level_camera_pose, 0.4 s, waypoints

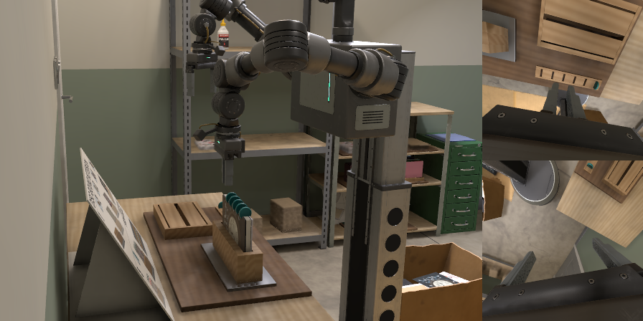R -122 242 1920, 0 100 0, -54 0 -84, 110. L -31 439 1559, 0 100 0, -28 0 96, 17. Base. Camera 578, 0 24 97, 100 -1 0
R469560730500600500446500416110 L492610640500600500472500596017 B500500500

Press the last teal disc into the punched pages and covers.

R470560730 L489621666500600500472500596017
